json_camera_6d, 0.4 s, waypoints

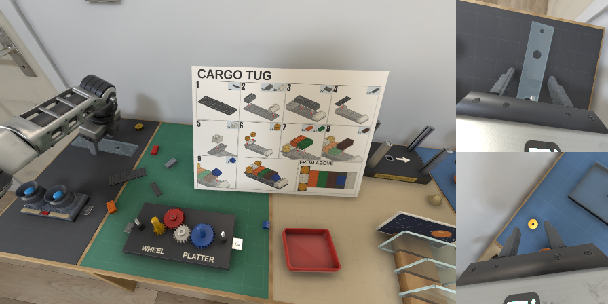R 672 0 537, 39 31 87, 67 55 -50, 49. L -392 -30 633, -40 55 73, 23 -72 66, 68. Base. Camera 1263, 0 -68 -74
{"right": {"position": [0.672, 0.000, 0.537], "rotation": [0.631, -0.775, -0.005, 0.670, 0.549, -0.499], "gripper": 0.049}, "left": {"position": [-0.392, -0.030, 0.633], "rotation": [-0.889, -0.428, -0.163, 0.225, -0.718, 0.659], "gripper": 0.068}, "base": [0.000, 0.000, 0.000]}

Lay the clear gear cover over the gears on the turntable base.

{"right": {"position": [0.671, -0.001, 0.538], "rotation": [0.630, -0.776, -0.005, 0.672, 0.548, -0.498], "gripper": 0.049}, "left": {"position": [-0.392, -0.030, 0.633], "rotation": [-0.888, -0.433, -0.155, 0.231, -0.712, 0.663], "gripper": 0.028}, "base": [0.000, 0.000, 0.000]}
